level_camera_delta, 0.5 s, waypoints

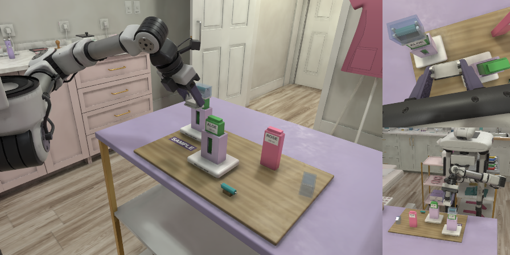R 8 273 727, 45 83 33, 65 -6 -76, 50. Camera 453, 0 45 89, 100 -1 0

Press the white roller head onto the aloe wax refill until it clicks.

R571480443496492496490
